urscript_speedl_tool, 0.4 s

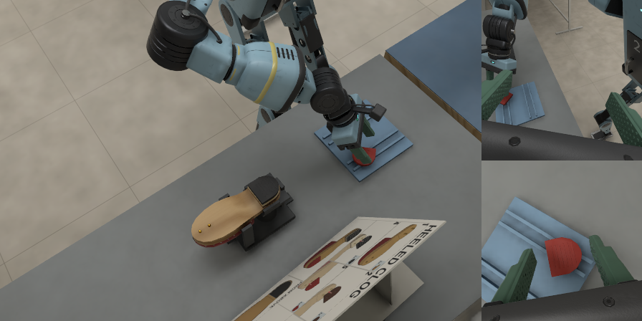R 221 952 565, 51 85 -13, -22 -1 -97, 63. L 362 685 848, -87 43 -23, -13 25 96, 110. Camera 1026, -6 87 49, 100 7 0

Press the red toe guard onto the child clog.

speedl(in_tool([-0.004, -0.002, 0.010, 0.00, 0.03, -0.03]), a=5) # right
rq_move(109) # right
speedl(in_tool([0.000, 0.000, 0.000, 0.00, 0.00, 0.00]), a=5) # left
rq_move(0) # left
